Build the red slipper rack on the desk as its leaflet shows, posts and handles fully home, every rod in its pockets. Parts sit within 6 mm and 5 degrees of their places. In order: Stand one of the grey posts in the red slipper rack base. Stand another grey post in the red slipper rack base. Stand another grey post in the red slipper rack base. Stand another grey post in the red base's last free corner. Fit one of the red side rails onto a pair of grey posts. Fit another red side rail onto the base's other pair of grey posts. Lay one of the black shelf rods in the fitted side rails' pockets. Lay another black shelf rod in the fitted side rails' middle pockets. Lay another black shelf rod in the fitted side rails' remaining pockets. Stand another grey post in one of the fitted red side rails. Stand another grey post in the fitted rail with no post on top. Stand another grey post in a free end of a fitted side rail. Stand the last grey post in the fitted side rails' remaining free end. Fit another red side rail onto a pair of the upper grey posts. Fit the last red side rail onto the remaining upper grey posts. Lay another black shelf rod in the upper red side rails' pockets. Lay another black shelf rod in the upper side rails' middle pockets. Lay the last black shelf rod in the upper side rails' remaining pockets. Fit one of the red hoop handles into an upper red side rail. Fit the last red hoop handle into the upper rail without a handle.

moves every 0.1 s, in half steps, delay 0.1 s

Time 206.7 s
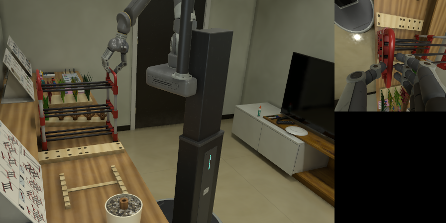C521 R429608681475596491412473461026t500475676i530525678m500524678r470524679e513470666

R497424499507500477500t500479500i500519500m500519500r500520500
R495414497510500472500
R496418499510500472500m500505500
R496436501508500479500
R499458503504500486500
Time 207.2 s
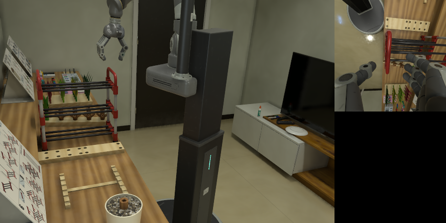C521 R429588680493600498409493460077t500449676i530550678m500549678r470550679e512467652

R500478500502500493500
hold
hold
hold
hold
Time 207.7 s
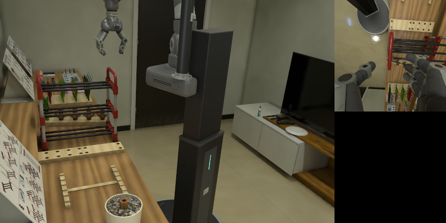C521 R429583680500600500409500459079t500448676i530550678m500550678r470550679e512467651

hold
hold
hold
hold
hold
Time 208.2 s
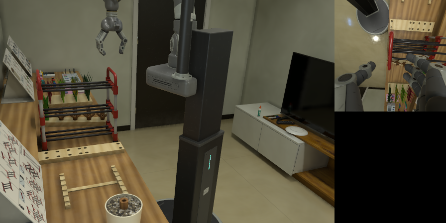C521 R429583680500600500409500460079t500448676i530550678m500550678r470550679e511467651

hold
hold
hold
hold
hold
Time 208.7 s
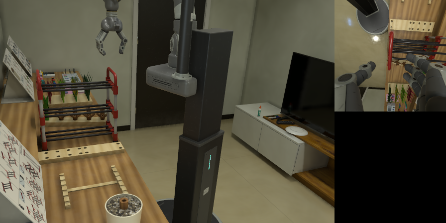C521 R429583680500600500409500460079t500448676i530550678m500550678r470550679e511467651

done
